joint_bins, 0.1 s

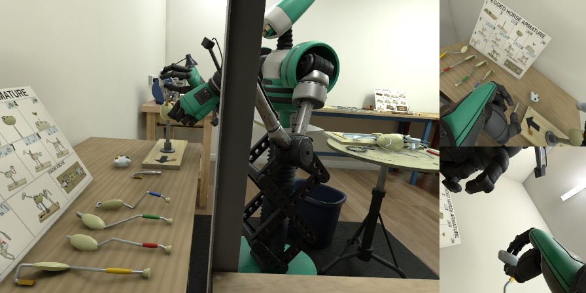R joints 66 -1 -88 92 -58 -85 47, 525 152 1151, 94 -34 0, 20 56 81, 21, tips 15 26 124, 23 61 125, 6 63 125, -10 43 56, -22 42 51. L joints 23 22 21 118 51 -101 61, 494 284 1063, 16 -81 -57, -82 -43 38, 7, tips 17 -31 106, 18 -63 108, 7 -44 74, -10 -40 66, -21 -39 59. Torso joints 290. Base. Camera 632 1069 1190, -31 -92 -26, -95 30 7

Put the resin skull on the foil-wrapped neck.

127 128 128 127 127 128 129 15 128 128 128 128 128 128 128 128 128 128 128 128 128 128 128 128 128 128 128 128 128 128 19 128 128 128 128 128 128 128 128 128 128 128 128 128 128 128 128 128 128 128
